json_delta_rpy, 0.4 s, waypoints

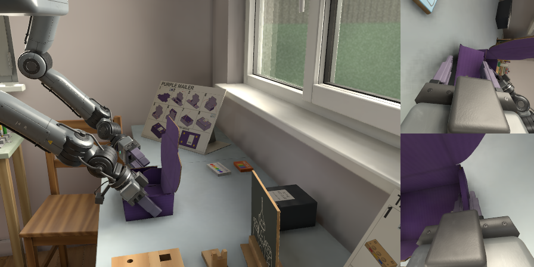R 342 -102 25, 62 14 -77, 24 -97 1, 14. L 281 161 46, 67 -53 -51, 14 -59 79, 66. Base. Camera 453 -1025 525, 2 96 -29, 100 -2 -1

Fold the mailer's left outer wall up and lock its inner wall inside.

{"right": {"position": {"x": 1.0, "y": 0.6, "z": -11.1}, "rotation": {"roll": 0.7, "pitch": -2.1, "yaw": 0.4}, "grip": 0.13}, "left": {"position": {"x": 0.1, "y": 0.2, "z": -0.1}, "rotation": {"roll": 0.2, "pitch": 0.1, "yaw": -0.1}, "grip": 0.54}, "base": {"forward": 0.1, "left": 0.0, "turn_left": 0.0}}
